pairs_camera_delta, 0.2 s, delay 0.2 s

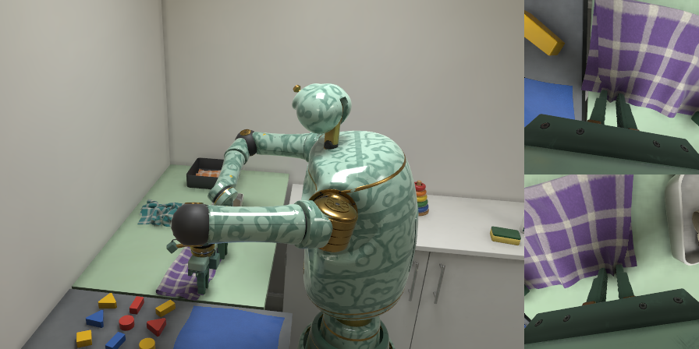R -126 252 1505, -3 91 41, 22 -39 89, 17. L -169 322 1343, -4 91 41, 22 -39 89, 17. Base. Camera 857, 3 -91 -40

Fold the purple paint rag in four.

R: position x=+3 y=-4 z=+11 rotation rx=+0.0 ry=+0.1 rz=-0.1 grip=+20 | L: position x=-3 y=+5 z=-10 grip=+20 | base forward=+0 left=+0 turn_left=+0.0
